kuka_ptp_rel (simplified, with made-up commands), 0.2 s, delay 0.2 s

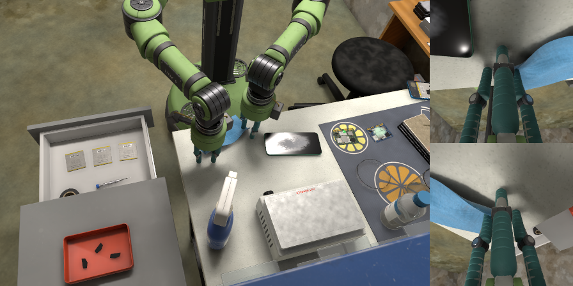R joints 89 31 -93 58 90 -87 -53, 603 -246 274, 0 -2 -100, 99 -16 1, 31. L joints 88 -19 -93 31 91 -88 71, 547 -102 274, 0 1 -100, 36 -93 -1, 30. Torso joints 559. Camera 1010 -369 1051, -48 17 -86, 25 97 5

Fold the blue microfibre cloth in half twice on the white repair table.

R: PTP_REL {A1 0.05, A2 -0.06, A3 0.09, A4 -0.36, A5 0.01, A6 -0.11, A7 -0.31}
R: GRIP(31.4)
L: PTP_REL {A1 0.21, A2 0.26, A3 0.11, A4 0.46, A5 0.03, A6 -0.19, A7 0.19}
L: GRIP(31.9)
